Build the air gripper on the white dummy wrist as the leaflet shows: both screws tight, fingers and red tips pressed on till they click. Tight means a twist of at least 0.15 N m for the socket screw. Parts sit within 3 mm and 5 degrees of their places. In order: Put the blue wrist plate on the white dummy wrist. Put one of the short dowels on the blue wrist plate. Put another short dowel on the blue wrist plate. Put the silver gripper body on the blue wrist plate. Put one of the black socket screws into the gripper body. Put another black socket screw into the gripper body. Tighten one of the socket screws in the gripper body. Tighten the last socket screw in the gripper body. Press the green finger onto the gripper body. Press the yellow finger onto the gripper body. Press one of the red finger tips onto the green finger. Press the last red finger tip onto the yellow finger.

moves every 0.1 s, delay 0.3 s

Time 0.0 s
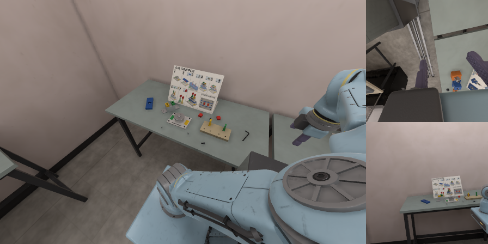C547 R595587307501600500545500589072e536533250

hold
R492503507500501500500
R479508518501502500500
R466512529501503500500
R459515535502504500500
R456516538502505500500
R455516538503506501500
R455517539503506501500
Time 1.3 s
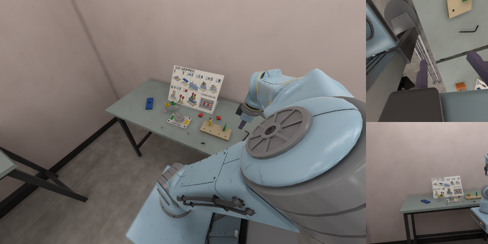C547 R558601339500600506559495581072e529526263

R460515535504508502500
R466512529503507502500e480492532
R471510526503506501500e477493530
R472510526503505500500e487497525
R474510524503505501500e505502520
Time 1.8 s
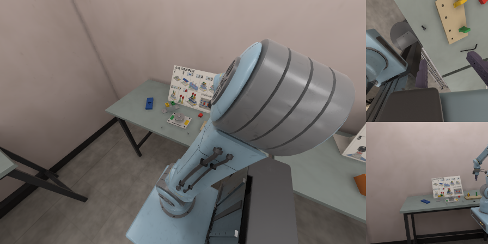C547 R536609358499599512570492571072e521521281

R475510523502505502500e516505518
R474510524502505501500e520507520
R471510526503506501500e521509524
R469511527503506501500e520510528
R467512529503506502500e519513534
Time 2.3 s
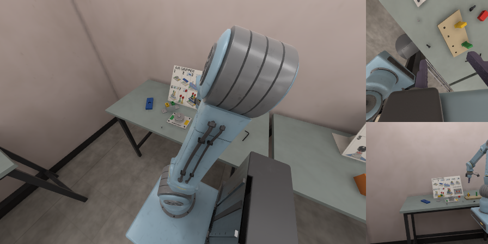C547 R521615371499599517576490564072e523522293

R465513531503507502500e519515539
R462514533503508502500e517519546
R460515535504508502500e514523550
R458516537504508502500e507525553
R457516538504509503500e492522552
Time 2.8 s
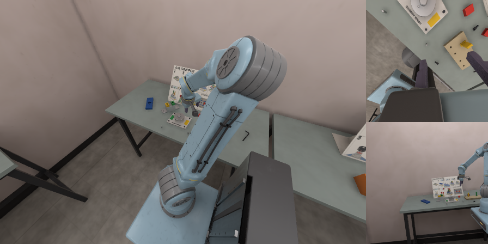C547 R503622388498597522584490553072e534530313

R455516539504509503500e479519549
R455516539504509503500
R455516540504509503500
R456516540504508503500
R455516539504508503500
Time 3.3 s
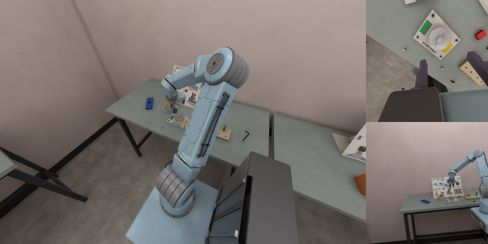C547 R479630409497596529592491538072e528542341

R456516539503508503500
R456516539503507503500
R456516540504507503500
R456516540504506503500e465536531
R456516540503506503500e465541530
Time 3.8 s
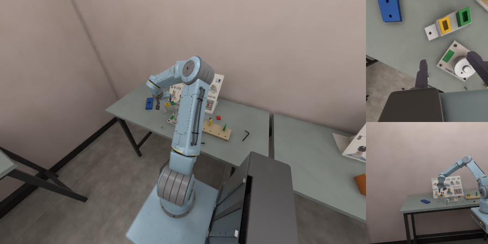C547 R455640430496594535597495525072e510556362

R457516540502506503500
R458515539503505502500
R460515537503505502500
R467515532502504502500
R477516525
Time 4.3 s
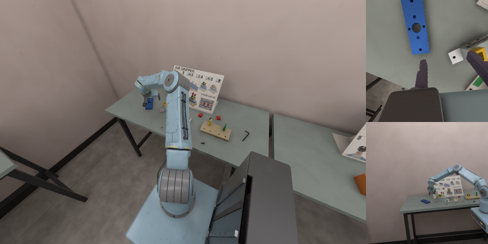C547 R431649451496592540599498514072e489577377

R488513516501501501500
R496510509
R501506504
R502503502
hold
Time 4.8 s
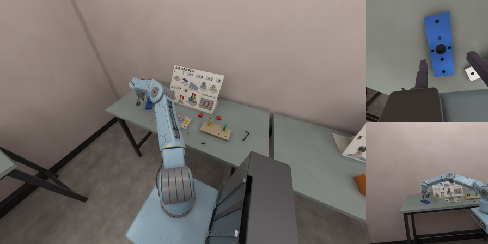C547 R419657462496591541599500510072e474593380

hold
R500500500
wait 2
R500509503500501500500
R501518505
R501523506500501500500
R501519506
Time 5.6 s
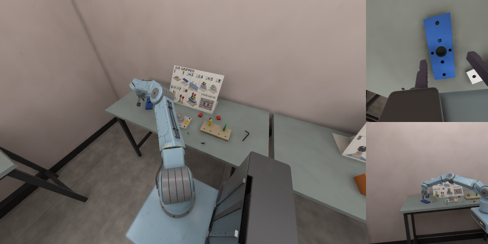C547 R420658463496591542599500510072e473595381

R501515505
R501511503
R502505501
hold
hold
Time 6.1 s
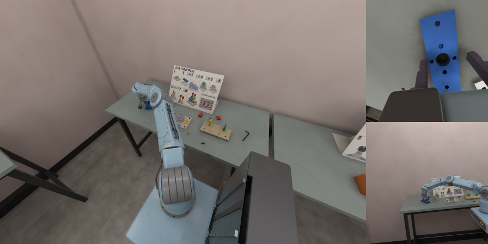C547 R420668465496591542600500509072e472603382

hold
R500500500500500500460
R500500500500500500460
R500500500500500500460
R500500500500500500460
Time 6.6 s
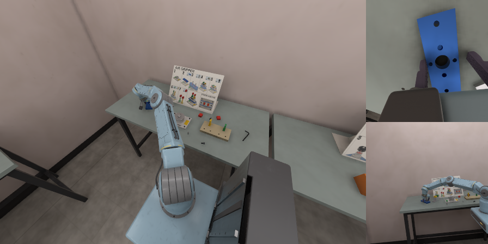C547 R421669465496591542600500509072e472603382

R500500500500500500490
R500500500500500500490
R500500500500500500490
hold
hold
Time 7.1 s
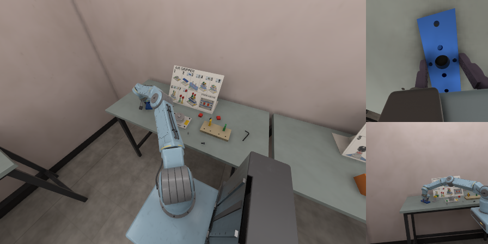C547 R421669465496591542600500509056e472603382

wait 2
R500489500
R501476499
R509460494500497500500
R518454486499493499500
R530458477499489499500
R536469470498486499500
R543482465497483499500
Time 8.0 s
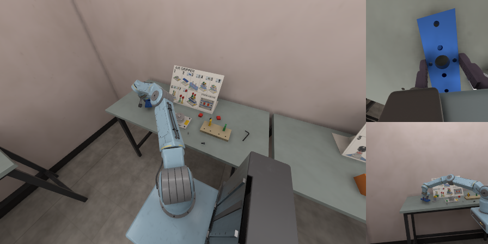C547 R423657463495591541599500512056e479591381

R547492461497480499500
R549497459498478500500
R549498459498477500500
R549499459499476500500
R549499459500476501500
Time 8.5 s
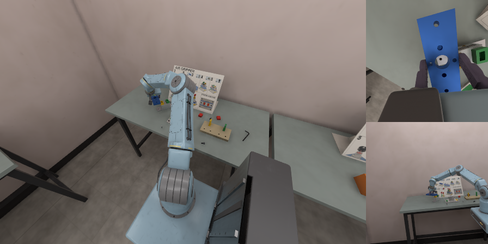C547 R444646446485592535591499541056e511573373

R550498459500477502500
R550498459501479502500
R547499461501481502500
R546499461502483502500
R539502468502488502500
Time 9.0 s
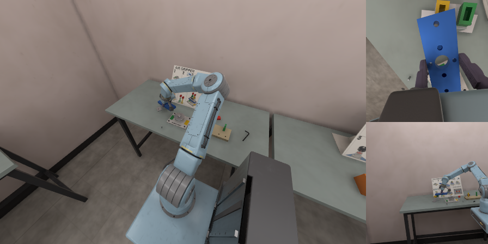C547 R470646424471592525566501575056e544570358

R529507476501492501500
R516510487
R506510496
R500507500500499500500
R500503500
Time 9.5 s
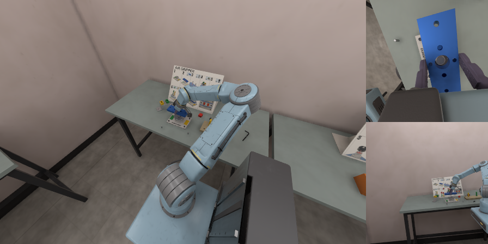C547 R490648408464591519547500588056e562572344

hold
hold
hold
hold
hold
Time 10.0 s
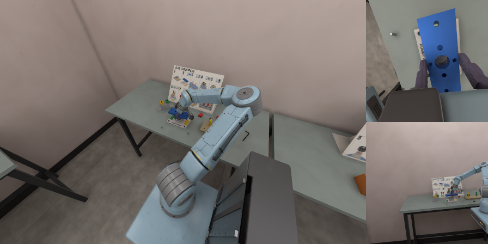C547 R491651407463591519546500589056e563574344

R500500500
R501502502501501500500
R501503502
R501504501
R500504501
R500504500
R500504500
R500504500
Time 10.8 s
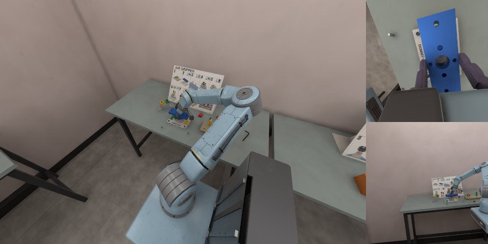C547 R491653408464591519547500588056e563575345

R500504500
R500504500
R501504499
R501504500
R501503500
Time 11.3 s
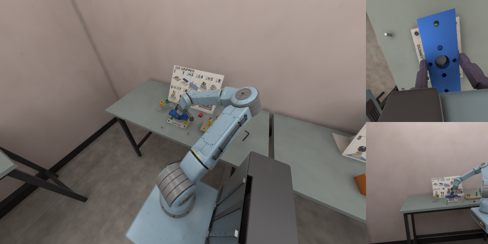C547 R491655408464591520547500589056e563576346

R501502500
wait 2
R501501499
R501501500500501500512
hold
R501500500
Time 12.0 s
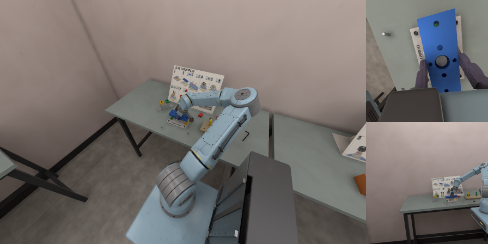C547 R491657408464591520546499589056e563577346

R500500500
hold
R500500500
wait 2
R499499499
R499497498
R500489499
R499482499499499499500
